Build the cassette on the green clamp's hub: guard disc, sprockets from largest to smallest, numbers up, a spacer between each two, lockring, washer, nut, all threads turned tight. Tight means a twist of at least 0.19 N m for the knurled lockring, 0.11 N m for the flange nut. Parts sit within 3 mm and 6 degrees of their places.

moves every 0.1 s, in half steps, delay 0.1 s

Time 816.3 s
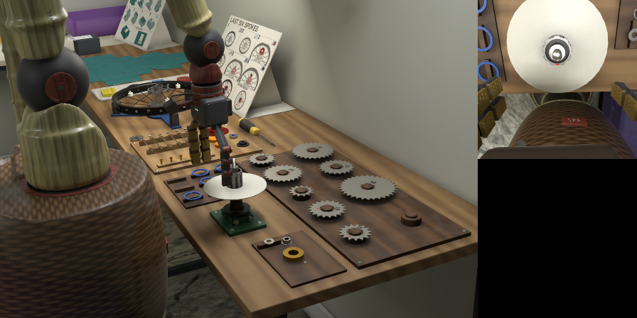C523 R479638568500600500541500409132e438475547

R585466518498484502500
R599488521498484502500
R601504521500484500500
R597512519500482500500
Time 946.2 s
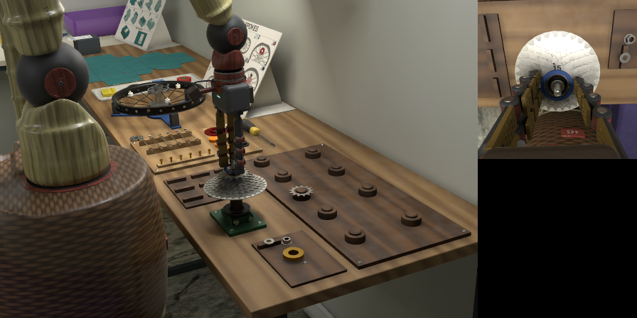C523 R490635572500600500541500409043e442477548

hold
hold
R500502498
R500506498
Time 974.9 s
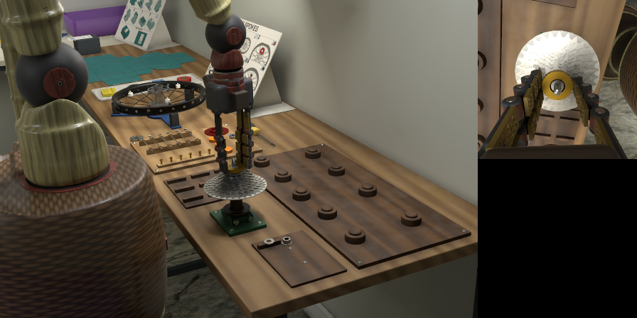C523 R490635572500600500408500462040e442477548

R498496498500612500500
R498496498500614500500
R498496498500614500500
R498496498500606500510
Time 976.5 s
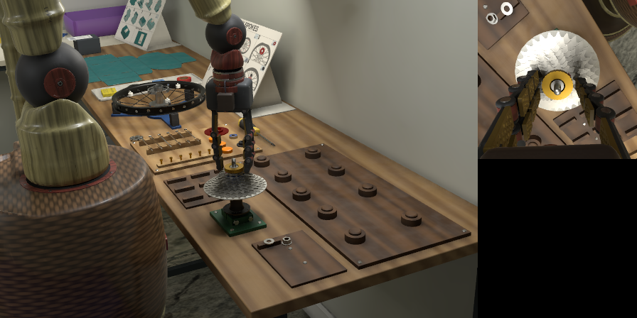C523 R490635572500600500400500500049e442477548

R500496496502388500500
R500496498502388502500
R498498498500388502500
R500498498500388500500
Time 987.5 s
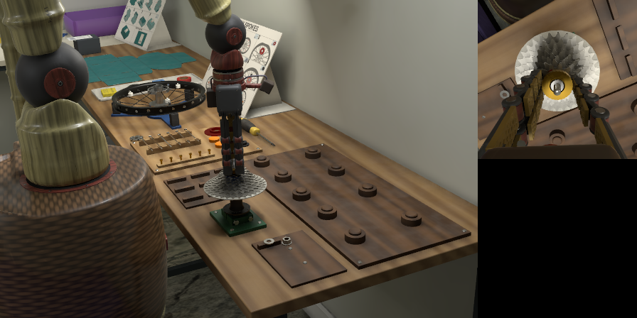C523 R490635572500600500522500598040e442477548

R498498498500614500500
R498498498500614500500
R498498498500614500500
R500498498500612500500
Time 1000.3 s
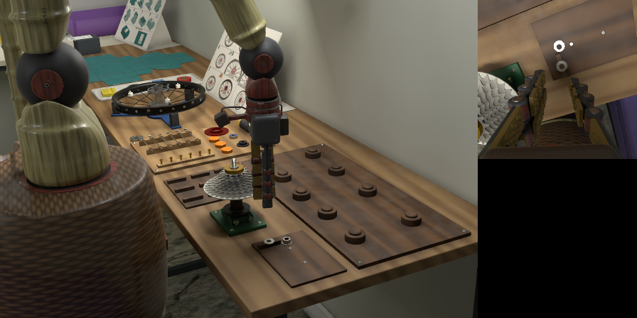C523 R506643542499600500514501401031e457483537

R503550492500464498500
R501544494500474498500
R497538494500486500500
R498532496
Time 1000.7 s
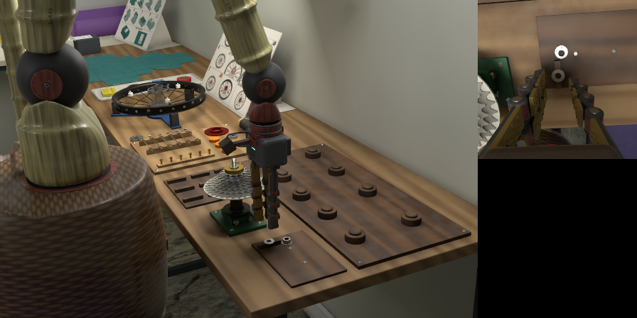C523 R507654541500600500538500408031e466489537

R498526498
R498514500500500498500
hold
hold
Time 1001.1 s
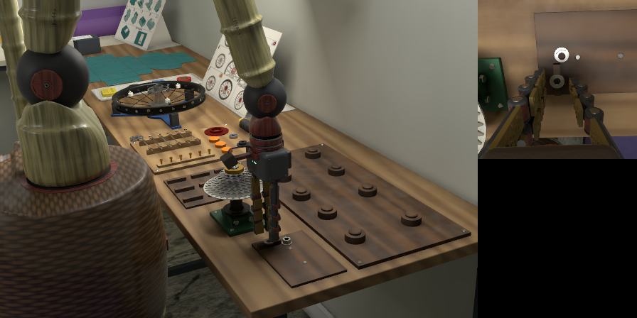C523 R507660540499600500540500409031e470494538

hold
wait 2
R498498500
hold
hold
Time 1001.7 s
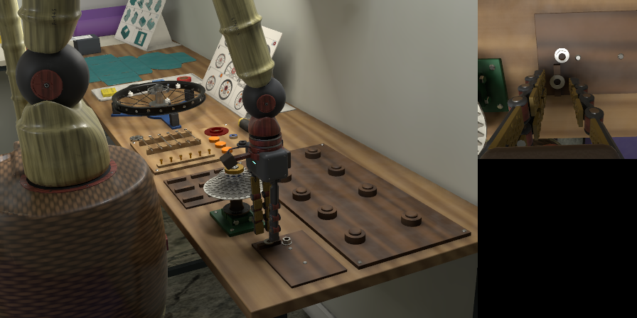C523 R507660540500600500540500409031e470493538

hold
R498504498
R498512498
R498518498
R500516500
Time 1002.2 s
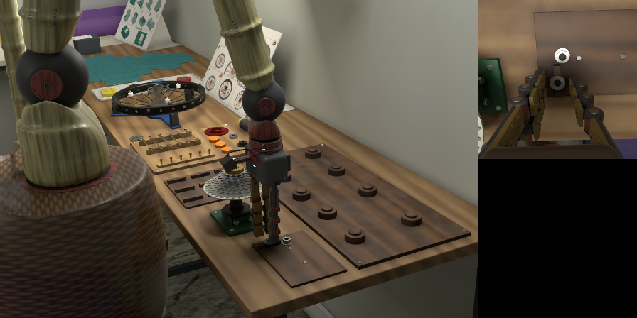C523 R507662540500600500540500409031e472495538

R498510500
hold
hold
R498496498500500500484
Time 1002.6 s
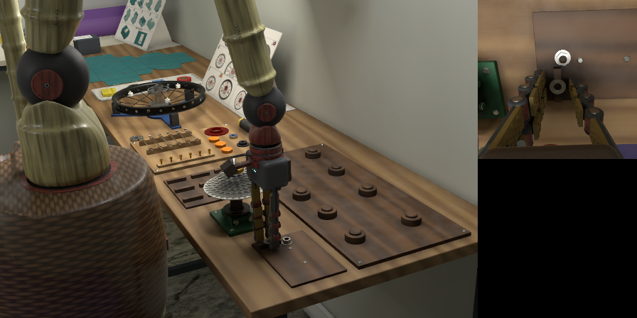C523 R507664540500600500540500409031e473497538

hold
hold
hold
hold
hold
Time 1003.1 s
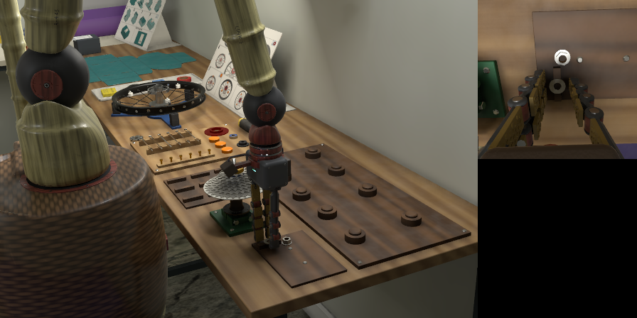C523 R507664540500600500540500409027e473497538

hold
hold
R498494500
R498484500500500500494
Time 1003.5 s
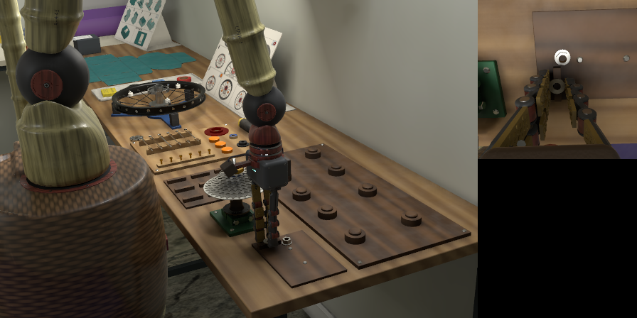C523 R507664540500600500540500409020e473497538

R498468500500498500500
R496450504500488500500
R493434511500476500500
R488422519500466500500
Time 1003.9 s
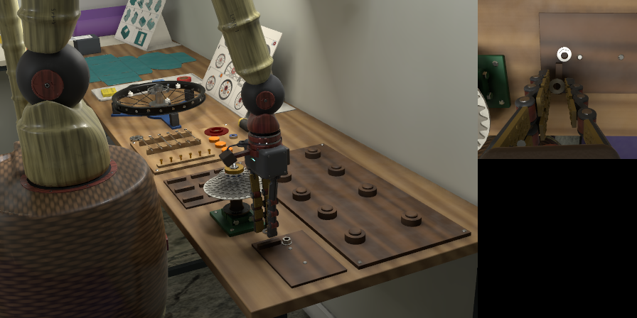C523 R506655542500600500548500412019e466490538

R483418528500462500500
R484416532500460502500
R482416534500460502500
R482418536502460502500
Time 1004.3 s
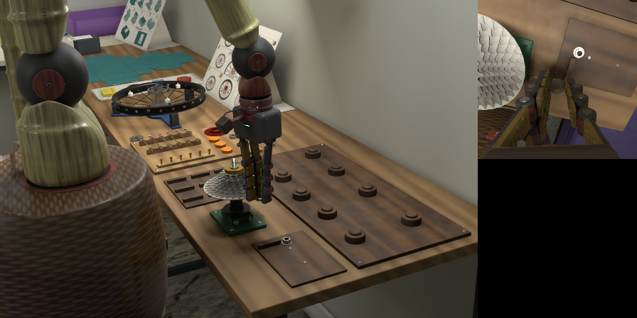C523 R503640547501600499568499427019e454482539

R479422541502460502500
R475430549500460502500
R468442558500460502500
R464464569500460502500
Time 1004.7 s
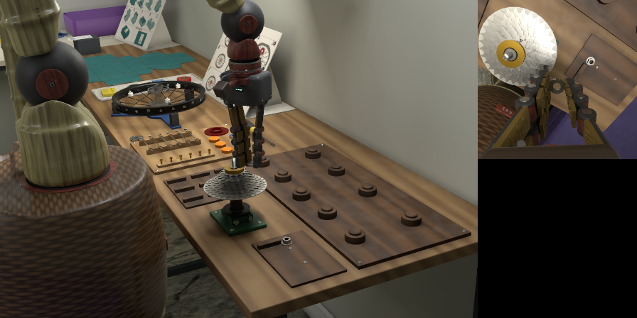C523 R498625556501600499586499449019e439474540

R460486573502460502500
R467510564502468502500
R475524547502478502500
R485532524
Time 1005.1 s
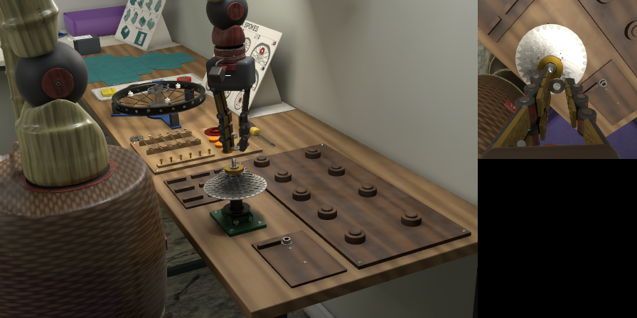C523 R491625571500600499596499474019e434473544

R493528507
R498516498
R498502498502500500500
R498496498
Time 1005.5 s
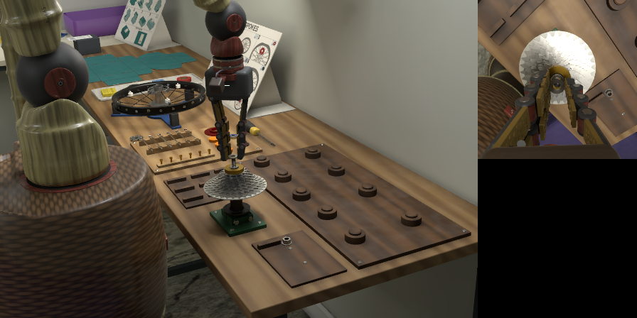C523 R490629572500600500597500475019e437474546

hold
R500498498
R500504498
R500508496
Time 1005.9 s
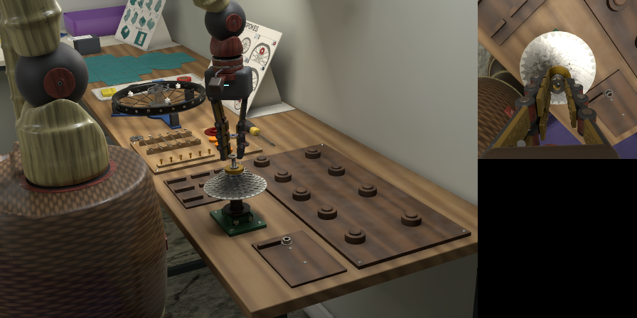C523 R490629573500600500597500475019e437474546

R500506496
R500502498
hold
hold
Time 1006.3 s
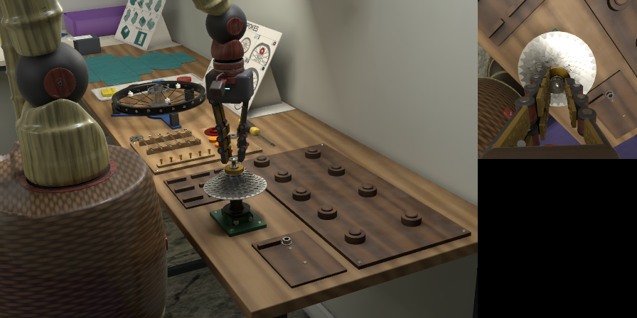C523 R490630572500600500597500475019e438475547

R500500498
R500504498
R498508498
R498510498
R500510498
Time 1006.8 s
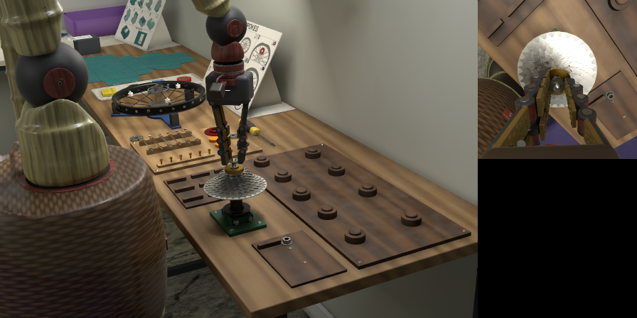C523 R490632572500600500597500475019e440476548

R500510498
hold
R498500498
hold
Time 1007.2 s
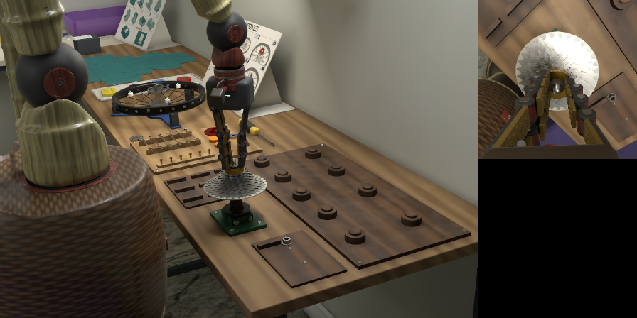C523 R490634572500600500597500475019e441477548

hold
R500498498500500500510
hold
hold
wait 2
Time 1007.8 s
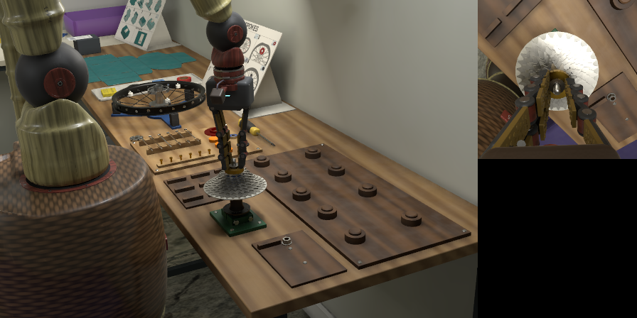C523 R490634572500600500597500475019e441477548

hold
R498498496
R498498496
R498492496
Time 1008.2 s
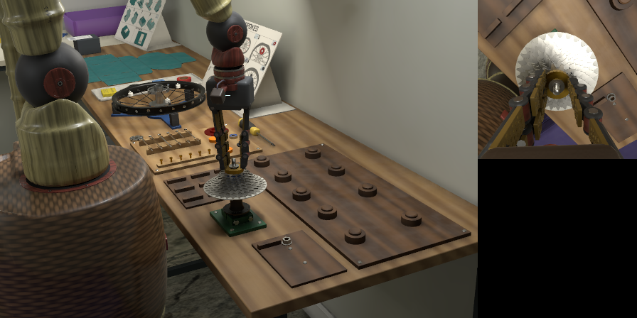C523 R490634573500600500597500475029e441477548

R498472496
R502452496500496500495
R507450489500484500500
R516462478500470500500
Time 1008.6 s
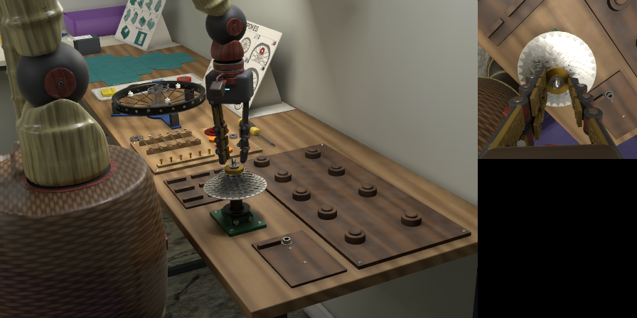C523 R490629572500600500597500476029e437474546

R525478469500464500500
R530490464500462500500
R530498462500462500500
R528502463500462500500
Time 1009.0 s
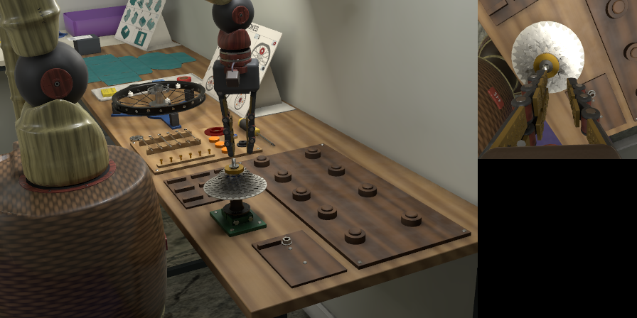C523 R495624567500600500600500499024e436473543

R528510463500464500500
R526516465498464498500
R524522467498462498500
R523526469500462498500
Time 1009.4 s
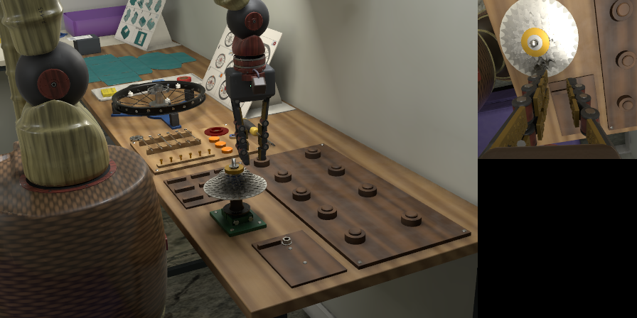C523 R502627559499600500596501530024e443475542

R521530471500462498500
R519532474500462498500
R519532474500464498500
R517534474500464500500
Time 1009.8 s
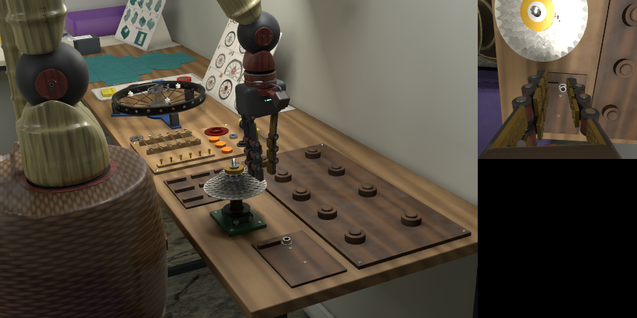C523 R506633554500600500585500552024e449478542

R517534476500464500500
R518534478500462498500
R517534476500462498500
R517534476500462498500
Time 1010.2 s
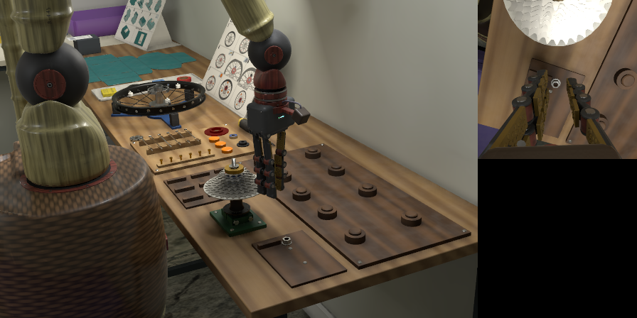C523 R510641549499600500569500573024e458483541

R515534476500464500500
R518534478500464498500
R516536478500464498500
R512536481500466498500
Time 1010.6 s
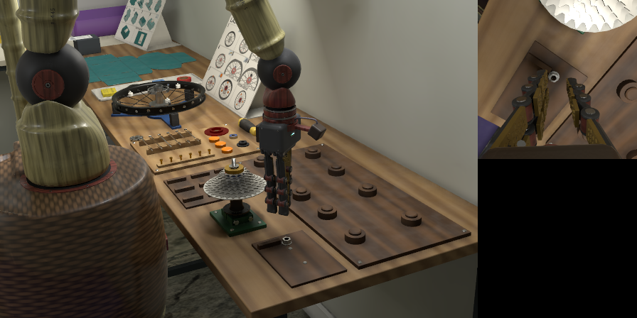C523 R515650544500600500543500590024e468489539

R509534487500476498500
R503532492500488500500
R502528496
R498524498
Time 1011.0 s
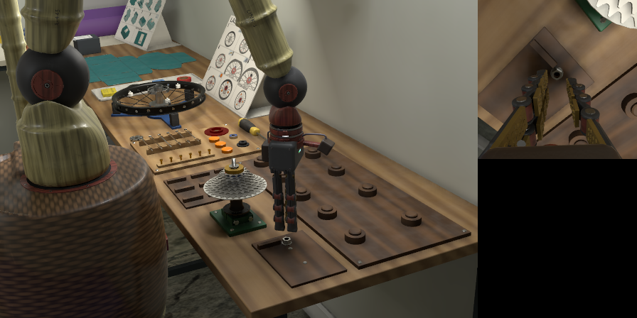C523 R517657542499600500530500596024e472494538

R498512500
R498502500
R498496500500500498500
hold
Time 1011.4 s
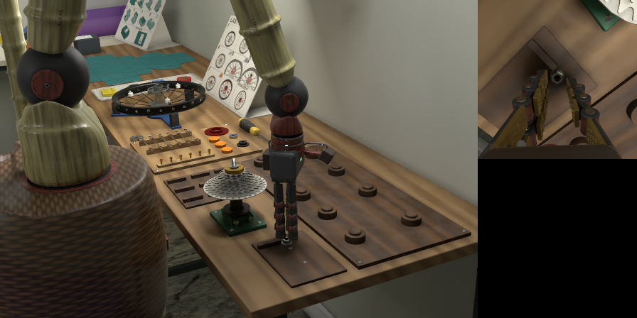C523 R517660542499600500530500596024e475496539

hold
R498504498500506500500
R498512498500512500500
R498520498
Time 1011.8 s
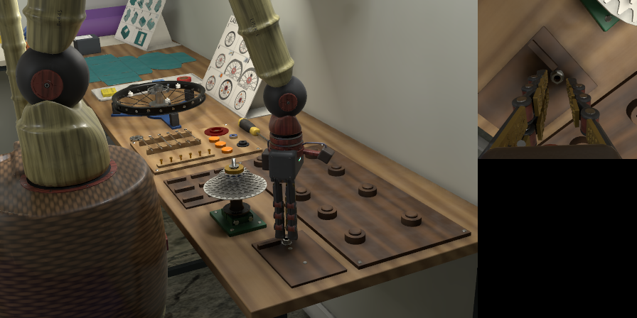C523 R517661542500600500532500595024e476497539

R498520498
R498514498
hold
hold
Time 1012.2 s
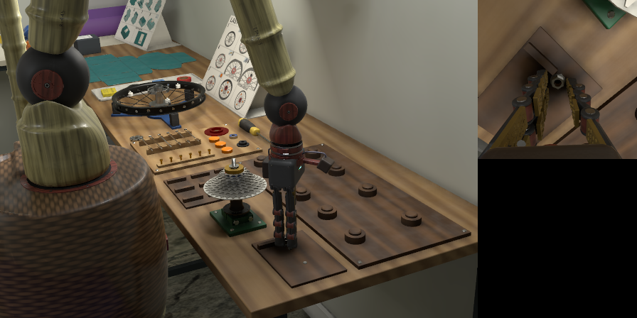C523 R517665542500600500534500594024e478499539

R496496500500502500482
hold
R498498500500500500500
hold
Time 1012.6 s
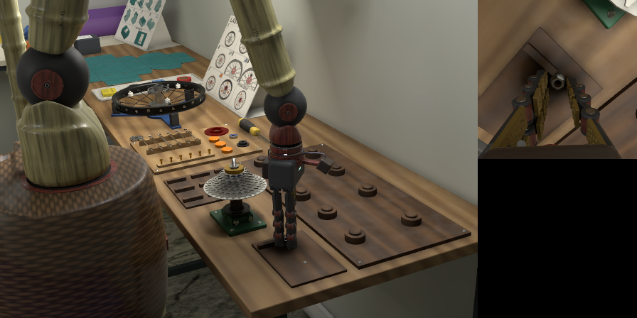C523 R517665542500600500535500594025e478499539

hold
R498496500
hold
hold
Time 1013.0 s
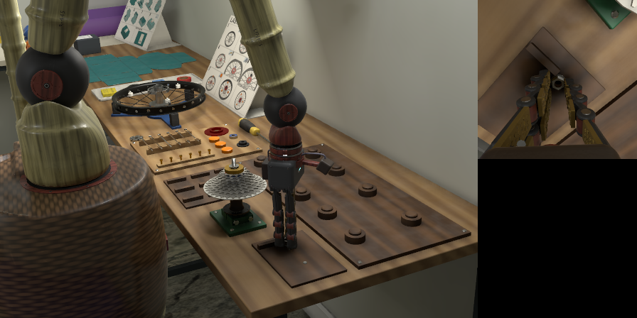C523 R516665541500600500534501594015e478500539

R499494506
R499482506
R499466508
R490440515502494500500
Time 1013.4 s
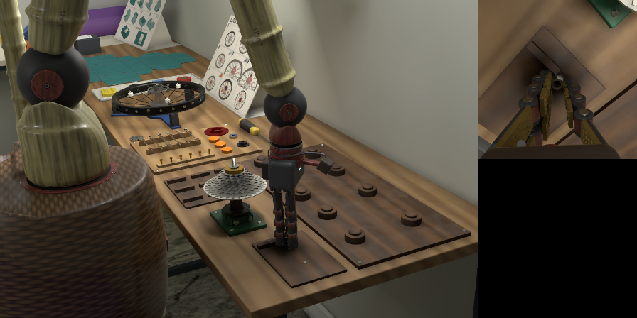C523 R517664541500600499534501594014e477499539

R484422520500484500500
R473410529500478500500
R466406538500476502500
R465402542500476502500
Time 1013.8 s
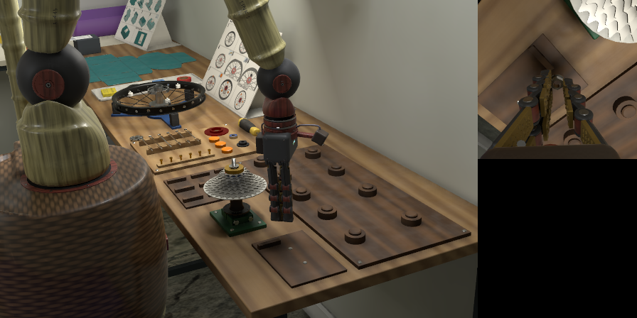C523 R512648546501600500524500597014e461485541

R463402545500474502500
R461406549500474502500
R456414553500474502500
R447434563502476502500
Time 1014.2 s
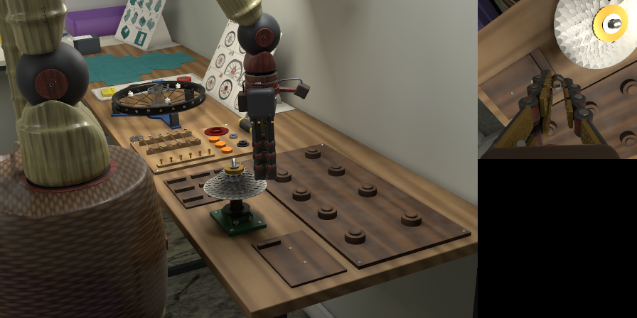C523 R506630555501600499508501600014e446477541

R440460571502476502500
R443494567502480504500
R456520553502486504500
R475532527502492502500
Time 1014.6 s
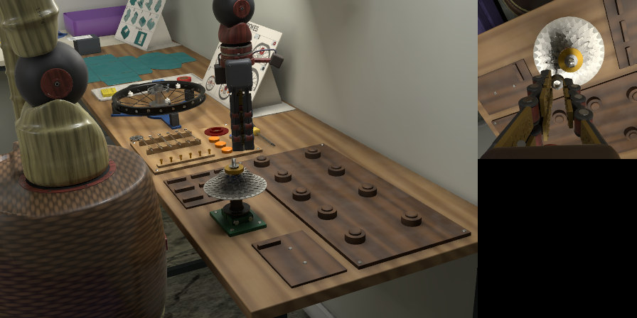C523 R493622570500600499491501600014e434473544

R491528507
R498516496
hold
hold
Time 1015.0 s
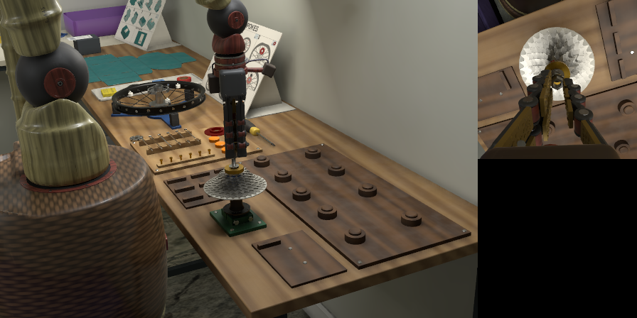C523 R491628572500600500488500599014e437474546

hold
hold
R498502498
R498506498
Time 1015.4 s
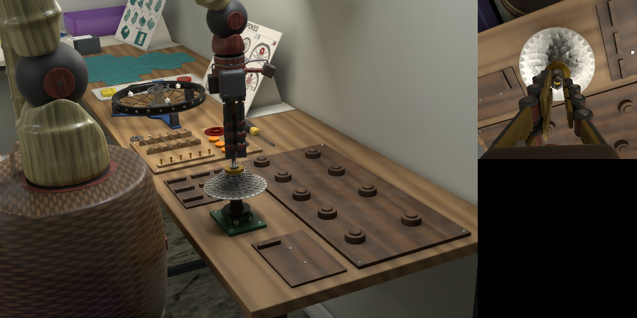C523 R491628572500600500488500599014e437474546

R498506498
hold
R500498500
R500498500
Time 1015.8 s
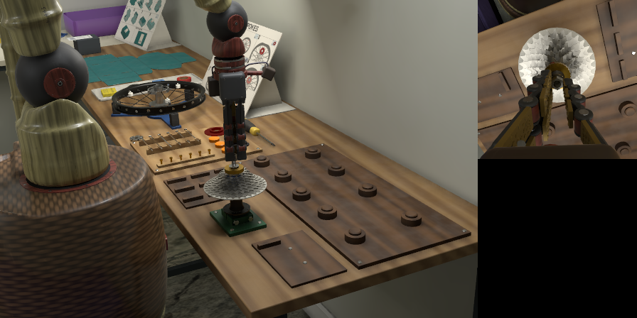C523 R491629572500600500488500599014e438475546

R500502500
R500506498
R500510498
R500510498
hold
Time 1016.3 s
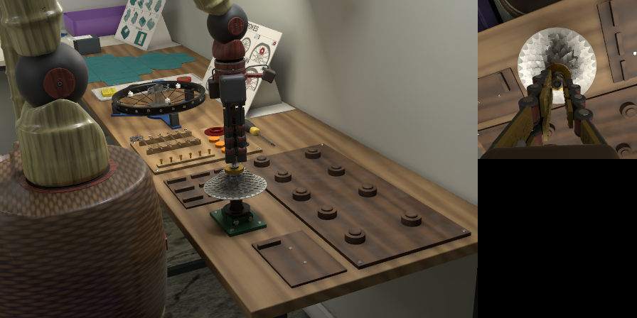C523 R491631572500600500488500599014e439475547

R500500500
R500498500
hold
R500498500500502500500
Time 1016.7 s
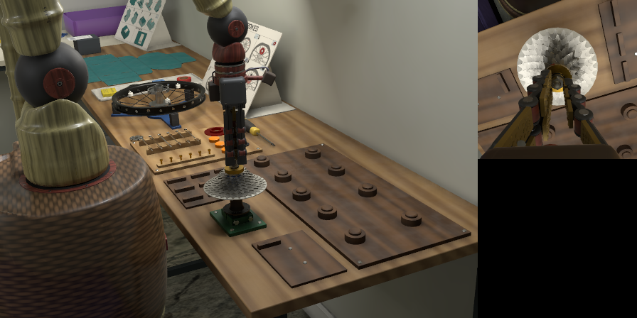C523 R491632572500600500488500599014e440476547

R500498498500532500500
R500500498500576500500
R498500496500604498500
R498500496500612498500
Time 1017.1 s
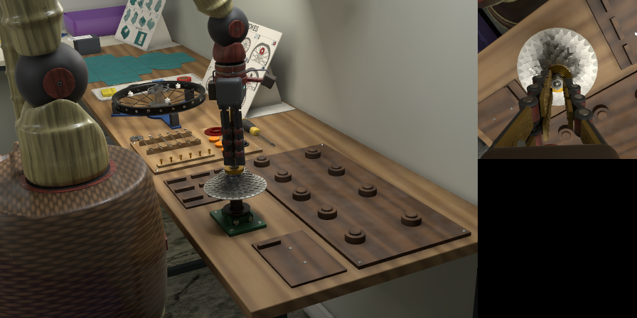C523 R491632572500600500523501597014e440476547

R498500496500612500500
R496500496500614500500
R496500496500614500500
R496500498500612500500
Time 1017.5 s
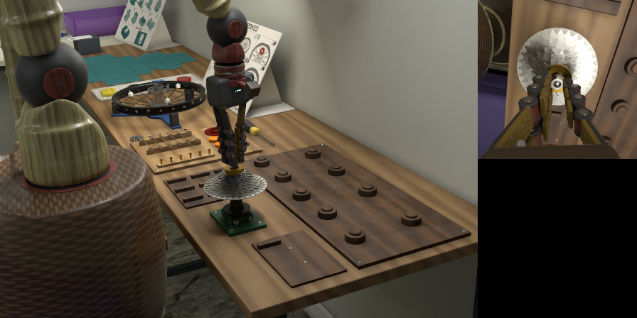C523 R491632571500600500586500551014e440476547

R496498498500612500500
R494498501500614498500
R494498501500614498500
R494498501500612500500
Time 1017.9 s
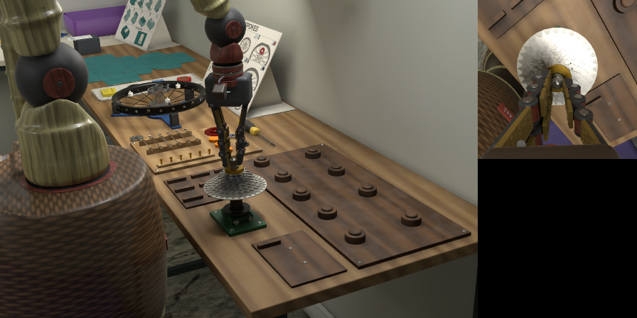C523 R490632571500600500593500463014e439475547

R496498502502612500500
R496498502500614500500
R496498504500614500500
R496498504502612500500
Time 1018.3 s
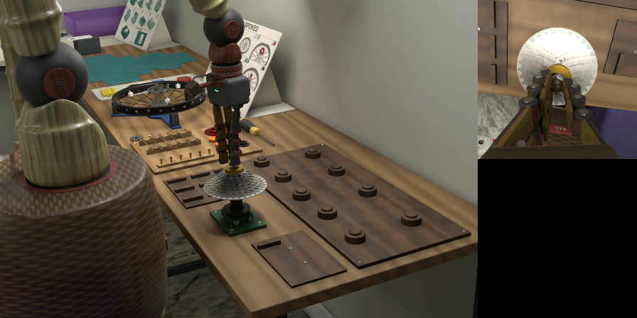C523 R489632572500600499546500411014e439475547

R498498504502612500500
R498498504500614500500
R500498504500614500500
R500498504500612498500
